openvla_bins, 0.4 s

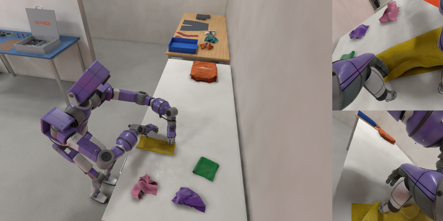R -119 180 1508, 12 64 76, 67 -62 41, 60, tips 15 9 124, 21 84 125, 4 85 125, -13 85 121. L 25 215 1471, -3 61 79, -5 -79 61, 52, tips 15 -14 124, 21 -81 125, 4 -81 125, -13 -81 121. Base. Camera 1956, 2 -75 -66

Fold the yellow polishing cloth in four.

127 126 131 128 128 128 160 128 128 128 128 128 128 128 128 128 128 128 128 130 131 127 124 127 128 106 128 126 128 128 133 128 128 133 128 128 133 128 128 128 128
